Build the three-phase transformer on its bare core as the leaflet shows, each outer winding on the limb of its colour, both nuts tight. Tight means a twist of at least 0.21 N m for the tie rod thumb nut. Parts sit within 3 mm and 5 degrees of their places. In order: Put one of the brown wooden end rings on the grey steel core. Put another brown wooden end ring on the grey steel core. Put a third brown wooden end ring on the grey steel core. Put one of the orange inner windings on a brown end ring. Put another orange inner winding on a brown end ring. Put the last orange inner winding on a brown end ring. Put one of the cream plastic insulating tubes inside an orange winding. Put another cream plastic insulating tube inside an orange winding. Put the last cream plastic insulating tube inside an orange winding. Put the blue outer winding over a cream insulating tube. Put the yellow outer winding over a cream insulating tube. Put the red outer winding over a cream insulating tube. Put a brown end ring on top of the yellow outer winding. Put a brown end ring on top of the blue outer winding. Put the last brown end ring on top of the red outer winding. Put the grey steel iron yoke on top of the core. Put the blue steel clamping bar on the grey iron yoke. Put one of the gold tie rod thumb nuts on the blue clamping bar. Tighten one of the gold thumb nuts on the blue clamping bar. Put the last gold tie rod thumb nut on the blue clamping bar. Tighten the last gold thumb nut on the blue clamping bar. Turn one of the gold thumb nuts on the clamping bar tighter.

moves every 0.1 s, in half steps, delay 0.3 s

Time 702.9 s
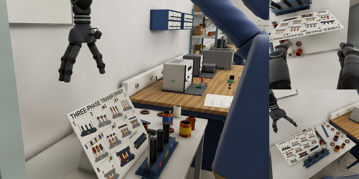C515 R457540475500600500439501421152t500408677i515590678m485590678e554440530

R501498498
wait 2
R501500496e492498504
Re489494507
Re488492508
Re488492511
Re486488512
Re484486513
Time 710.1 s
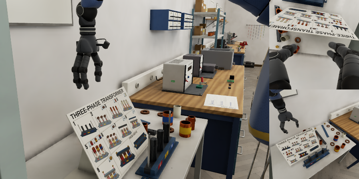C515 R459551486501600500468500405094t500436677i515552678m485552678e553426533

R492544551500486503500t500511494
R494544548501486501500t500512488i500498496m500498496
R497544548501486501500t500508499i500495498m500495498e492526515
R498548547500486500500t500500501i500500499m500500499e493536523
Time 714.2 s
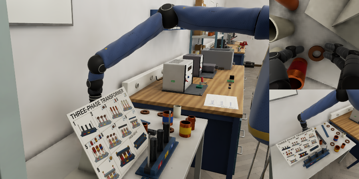C515 R457628527500600500506500400057t500459666i515539667m485539667e545485560

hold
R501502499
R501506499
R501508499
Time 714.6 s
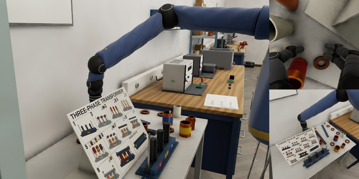C515 R456628527500600500506500400057t500459666i515539667m485539667e545485560

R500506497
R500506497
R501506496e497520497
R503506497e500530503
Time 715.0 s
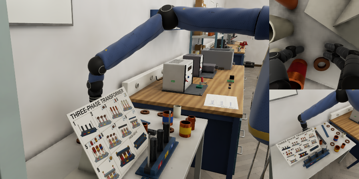C515 R456630527500600500506500400057t500459666i515539667m485539667e545486560

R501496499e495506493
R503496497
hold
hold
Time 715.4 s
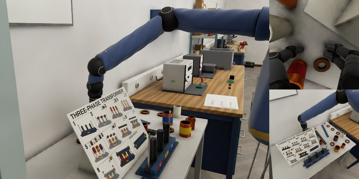C515 R456631527500600500506500400057t500460665i515539667m485539667e545488560

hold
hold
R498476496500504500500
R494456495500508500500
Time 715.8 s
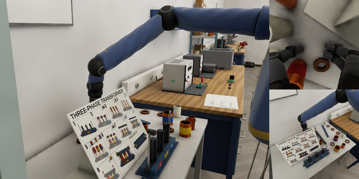C515 R457630527500600500506500400057t500459665i515539667m485539667e545487560

R484454488500520500500
R478470483500530500500
R472482480500536500500
R471486482501536499500
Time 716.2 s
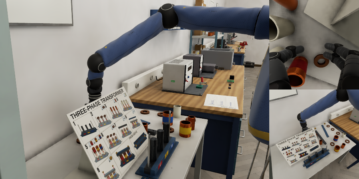C515 R456625527500600500502500400057t500459666i515539667m485539667e546484560

R469490480501536499500
R470492479501536501500e480520466
R472496480501536501500
R473498482500536500500
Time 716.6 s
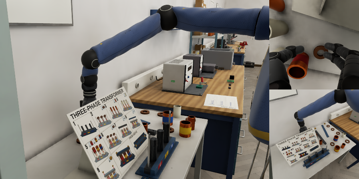C515 R450621523500600500477500403057t500459666i515539667m485539667e544486557

R476514481500532500500
R479528487501526501500
R488534489501516501500
R495528493
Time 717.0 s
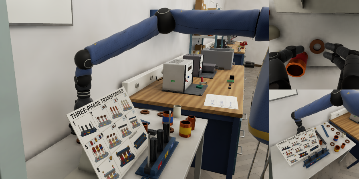C515 R444621520500600500452500412057t500459666i515539667m485539667e540490551

R503516497
hold
hold
hold
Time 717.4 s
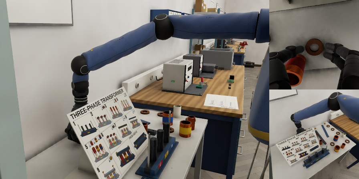C515 R441628518500600500444500417057t500459666i515539667m485539667e538497547

hold
R500502497
R500506497
R501508499
R501506499
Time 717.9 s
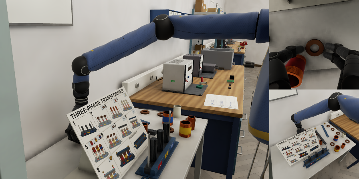C515 R441628518500600500444500417057t500459666i515539667m485539667e538498548

R501506499
R501506499
R501498499
hold
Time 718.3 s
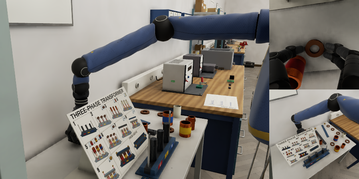C515 R441630518500600500444500417057t500459666i515539667m485539667e538499547

hold
hold
hold
hold
hold
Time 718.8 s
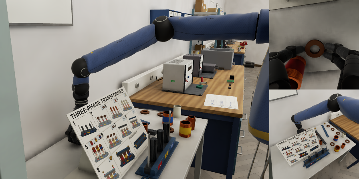C515 R441630519500600500444500417057t500460665i515539667m485539667e538500547

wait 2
Rt500505494i500495493m500495493
Rt500506493
Ri500496495m500496495
Rt500501498i500496499m500496499
Rm500501500
Rt500499503i500500499m500500499
Ri500500499m500499499
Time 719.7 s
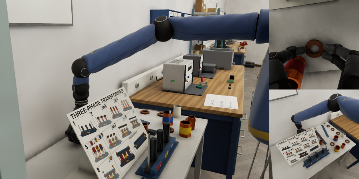C515 R441631519500600500444500417046t500465659i515534661m485534661e538500547

Rt500504502i500498498m500496498
Rt500505501i500497499
Rt500506499i500496499m500495499
R501490496t500506496
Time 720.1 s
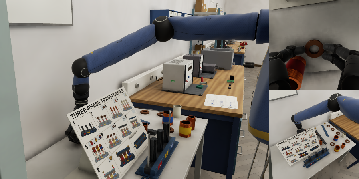C515 R441630519500600500444500417048t500463661i515533660m485534660e538500547

R501472496
R501444499
R501414499
R501394499
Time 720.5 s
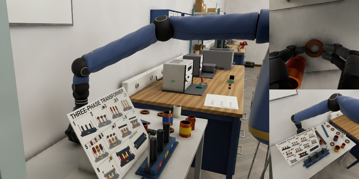C515 R441629518500600500444500417047t500464661i515534660m485534660e538499547

R500384497e503432497
R500384497e505430497
R501386496e504436493
R500384497e507436493
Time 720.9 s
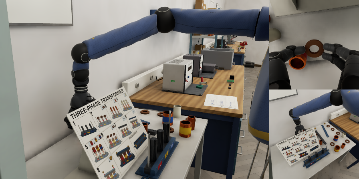C515 R441614519499600501444500417048t500464661i515534660m485534661e540489550

R503386497500498497500e506434487
R512388492499492499500e510412482
R530392484499484499500e522404493
R550406477501474499500e530420508
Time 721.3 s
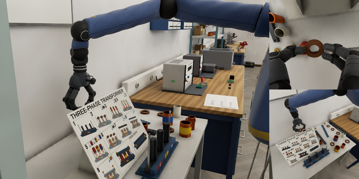C515 R441588519499600501444500417048t500464661i515534660m485534661e542473552

R562428472500466497500e534440519
R568448472499462499500
R571462469499460499500
R571472469500460497500
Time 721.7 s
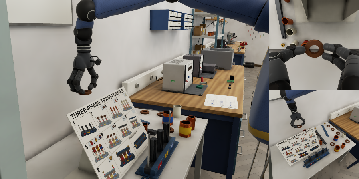C515 R447569516499600501453500412048t500464661i515534660m485534661e548454553

R571480469500462497500
R570486466500460497500e528472520
R571492469499460499500e527474518
R571496469499460499500
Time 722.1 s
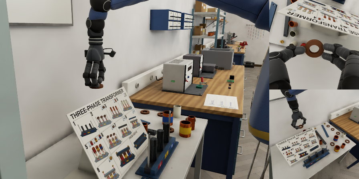C515 R463560510499600501483501401048t500464660i515534660m485534661e556443559

R572500470500462497500
R571502469500462497500
R569506468499462499500
R569508468499462499500e516506525
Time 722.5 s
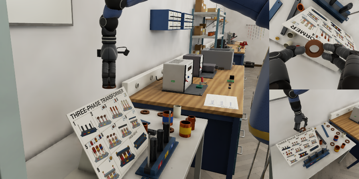C515 R478559504499600501512501401048t500464660i515534660m485534661e563437563

R571510469499460499500
R572516468500460497500
R571520469501462499500i500496500
R569524468500462500500
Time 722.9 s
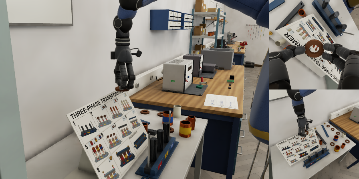C515 R493560499499600500539501408048t500464660i515534660m485534661e568435568

R569528468499462499500e508504509
R571534469499460499500
R571540469499460499500
R571550469499462499500
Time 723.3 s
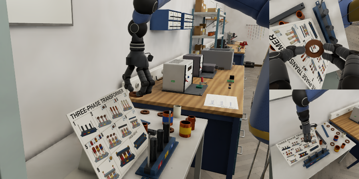C515 R507565493499600501563501422048t500464660i515534661m485534661e570435570

R571564469501462499500
R562576472501466499500e470542495
R551588476500472500500e466554496
R536586484499482499500e469560499
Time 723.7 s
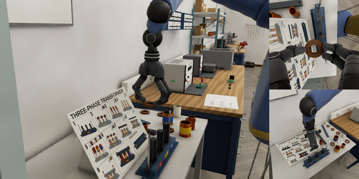C515 R522575487500600500582500443048t500464660i515534661m485534661e569437571

R519570490500490500500
R508544497
R503518497
hold
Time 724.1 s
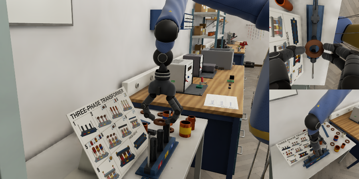C515 R531593484500600500591500459048t500464660i515534661m485534661e562447569

hold
hold
R499500499
R499504501501500499500
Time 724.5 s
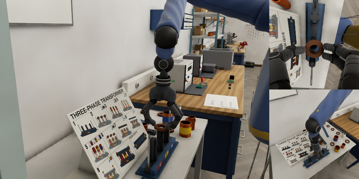C515 R532597484500600501591500459048t500464660i515534661m485534661e560452569

R499506504503500497500
R497504503505500497500
R499506501
R500508497
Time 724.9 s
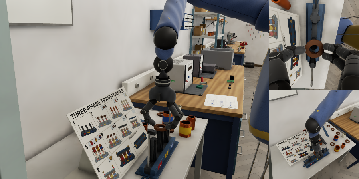C515 R531597484500600501591500459048t500464660i515534661m485534661e560452569

R503510497
R503508497
R500506497
R500502497
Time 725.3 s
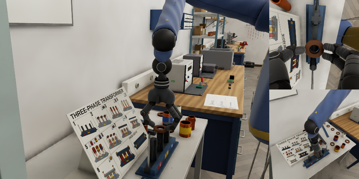C515 R531599485502600503591500459048t500464660i515534661m485534661e558453567

hold
hold
R501518499
R501540499
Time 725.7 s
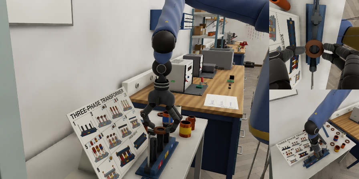C515 R531601485502600503591500459048t500464660i515534661m485534661e557454567

R501556499e483544498
R500560497e481548497
R501562499e483552498
R503560497e486554501
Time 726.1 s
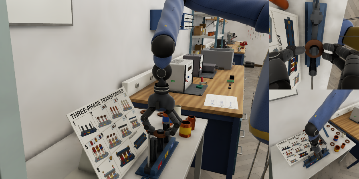C515 R531606485502600503591500459048t500464660i515533661m485534661e556458567

R501548499e490542499
R501534499
R501516499
hold
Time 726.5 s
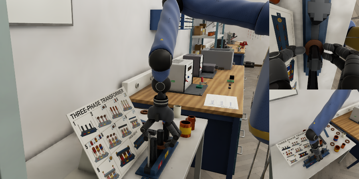C515 R531619485502600503591499459048t500464660i515533661m485534661e552468566

hold
Rt500505498i500497499m500497500
Rt500502499i500499500m500499500
Rt500499500i500501501m500501501
Rt500498503i500502504m500502504
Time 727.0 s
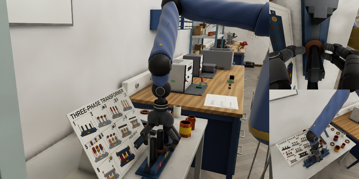C515 R531623485502600503591500459048t500464660i515533661m485534661e551471566

Rt500497505i500503505m500503505
Rt500498504i500503504m500503505
Rm500502502
hold
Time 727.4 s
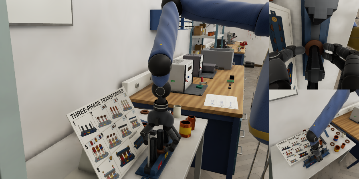C515 R531623485502600503591500459049t500463661i515535663m485535662e551471566

hold
Rt500500499
R501494496t500499500
R501472496
